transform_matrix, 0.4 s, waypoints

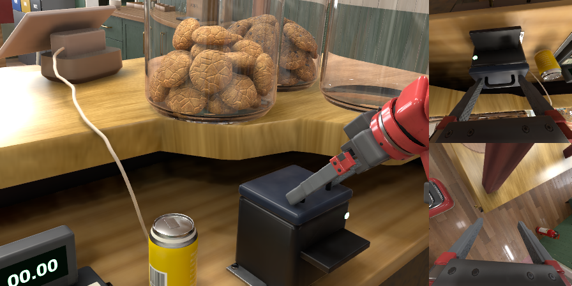R 513 -552 1228, 40 15 -90, 80 -54 26, 80. L 569 111 995, 66 0 -75, 0 100 0, 80. Camera 250 595 1277, 69 -62 -37, -66 -75 4
right matrix: 0.445 0.802 0.398 0.513 0.831 -0.536 0.152 -0.552 0.335 0.263 -0.905 1.228; gripper: 0.080
left matrix: -0.751 -0.005 0.661 0.569 -0.004 1.000 0.003 0.111 -0.661 0.000 -0.751 0.995; gripper: 0.080

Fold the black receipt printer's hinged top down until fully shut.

right matrix: 0.444 0.802 0.398 0.515 0.831 -0.535 0.151 -0.551 0.335 0.264 -0.905 1.229
left matrix: -0.759 -0.005 0.651 0.568 -0.004 1.000 0.002 0.113 -0.651 -0.001 -0.759 1.042
